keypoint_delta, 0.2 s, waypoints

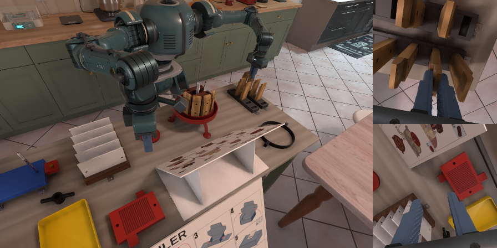R -81 390 314, 0 100 0, 21 0 -98, 36. L 412 551 953, 0 100 0, -52 0 86, 8. Base. Camera 677, 4 71 70, 100 -6 0

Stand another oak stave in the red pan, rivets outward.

R500500500 L500494500504501493496501507 B500500500
